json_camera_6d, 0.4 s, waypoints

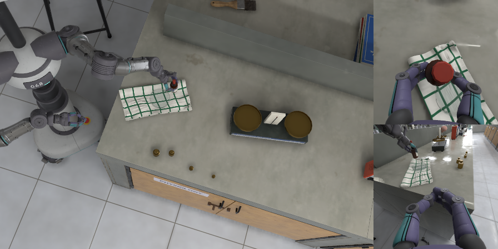R -416 -20 1711, 91 1 40, 11 95 -29, 0, tips 0 -2 96, 8 1 97, -8 2 96. L -55 -169 1821, 52 42 74, -29 91 -31, 27, tips 0 22 96, 8 -15 97, -8 -17 97. Camera 2622, 9 -30 -95
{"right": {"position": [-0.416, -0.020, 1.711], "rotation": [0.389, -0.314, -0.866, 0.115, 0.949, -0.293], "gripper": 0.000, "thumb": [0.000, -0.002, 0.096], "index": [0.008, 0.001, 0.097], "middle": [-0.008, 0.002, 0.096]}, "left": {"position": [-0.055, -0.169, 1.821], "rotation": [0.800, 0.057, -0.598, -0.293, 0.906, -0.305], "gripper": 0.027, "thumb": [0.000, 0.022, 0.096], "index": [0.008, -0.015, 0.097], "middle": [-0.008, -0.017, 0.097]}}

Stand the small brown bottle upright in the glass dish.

{"right": {"position": [-0.416, -0.020, 1.712], "rotation": [0.389, -0.314, -0.866, 0.115, 0.949, -0.293], "gripper": 0.000, "thumb": [0.000, 0.002, 0.094], "index": [0.008, -0.002, 0.095], "middle": [-0.008, 0.000, 0.095]}, "left": {"position": [-0.108, -0.141, 1.813], "rotation": [0.776, 0.130, -0.617, -0.386, 0.872, -0.302], "gripper": 0.012, "thumb": [0.000, 0.005, 0.090], "index": [0.008, -0.002, 0.092], "middle": [-0.008, -0.002, 0.091]}}
